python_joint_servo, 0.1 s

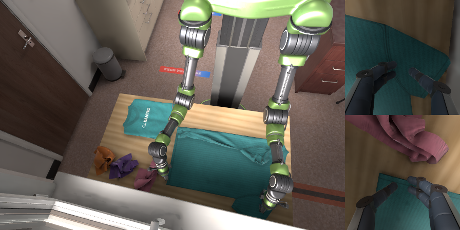R joints 13 21 82 24 -70 143, 647 -307 837, 0 1 -100, -92 -39 0, 20, tips 0 -19 146, 12 19 147, -12 18 147. L joints 3 27 73 11 -61 162, 697 233 835, 0 1 -100, 97 -22 0, 25, tips 0 22 145, 12 -20 147, -12 -21 147. Torso joints 615. Base. Camera 821 -90 2022, -41 -20 -89, -21 97 -11
right.servo_j([0.225, 0.366, 1.434, 0.416, -1.230, 2.492])
right.gripper.move(0.020)
right.move_thumb(0.000, -0.019, 0.146)
right.move_index(0.012, 0.019, 0.147)
right.move_middle(-0.012, 0.018, 0.147)
left.servo_j([0.050, 0.465, 1.279, 0.198, -1.070, 2.828])
left.gripper.move(0.025)
left.move_thumb(0.000, 0.022, 0.145)
left.move_index(0.012, -0.020, 0.147)
left.move_middle(-0.012, -0.021, 0.147)
torso.move(0.615)
base.move(0.000, 0.000, 0.000)

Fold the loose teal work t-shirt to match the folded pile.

right.servo_j([0.215, 0.371, 1.422, 0.392, -1.206, 2.532])
right.move_middle(-0.012, 0.017, 0.146)
left.servo_j([0.043, 0.484, 1.242, 0.195, -1.050, 2.832])
left.move_thumb(0.000, 0.021, 0.145)
left.move_middle(-0.012, -0.021, 0.146)
